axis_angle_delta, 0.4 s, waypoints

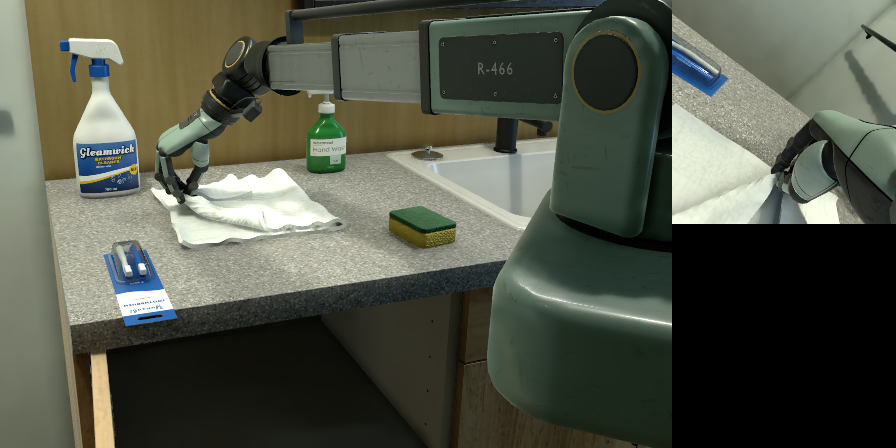R 741 -322 41, 8 -11 -99, 82 57 0, 0, tips 13 45 122, 23 53 125, 3 55 125, -12 48 122. Camera 56 682 419, 36 -87 -34, -92 -39 2

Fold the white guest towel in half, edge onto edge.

position: 1.9 1.9 -2.0; rotation: -0.50 0.87 -0.03 2.7; thumb: 0.5 1.7 -0.9; index: -0.3 -1.2 -0.6; middle: 0.2 -0.6 -0.3; ring: -0.1 0.4 0.0
